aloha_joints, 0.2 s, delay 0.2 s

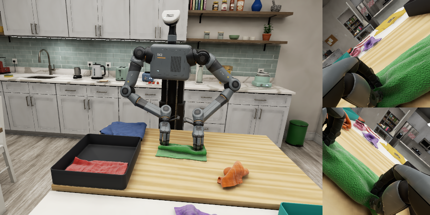R joints 14 22 -81 90 -34 -64 92, 390 53 813, 20 3 -98, 97 15 20, 5, tips 18 40 122, 25 61 124, 6 62 125, -13 57 121. L joints -8 55 -57 105 -40 -48 104, 400 238 815, 21 4 -98, -97 -13 -22, 4, tips 17 -39 122, 25 -58 124, 6 -60 124, -13 -55 121. Torso joints 800. Base. Camera 1534 261 1388, -94 -20 -28, -22 97 3
[-0.138, 0.960, -0.990, 1.829, -0.702, -0.837, 1.822, 0.04, 0.017, -0.039, 0.122, 0.025, -0.058, 0.124, 0.006, -0.060, 0.124, -0.013, -0.055, 0.121, 0.244, 0.381, -1.416, 1.579, -0.602, -1.115, 1.612, 0.05, 0.018, 0.040, 0.122, 0.025, 0.061, 0.124, 0.006, 0.062, 0.125, -0.013, 0.057, 0.121, 0.800, 0.000, 0.000, 0.000]

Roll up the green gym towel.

[-0.084, 1.011, -0.995, 1.925, -0.444, -0.885, 1.665, 0.00, 0.018, -0.052, 0.118, 0.024, -0.049, 0.121, 0.006, -0.055, 0.122, -0.013, -0.054, 0.121, 0.272, 0.374, -1.364, 1.646, -0.410, -1.163, 1.464, 0.00, 0.019, 0.051, 0.117, 0.024, 0.053, 0.121, 0.006, 0.056, 0.123, -0.014, 0.056, 0.121, 0.800, 0.000, 0.000, 0.000]
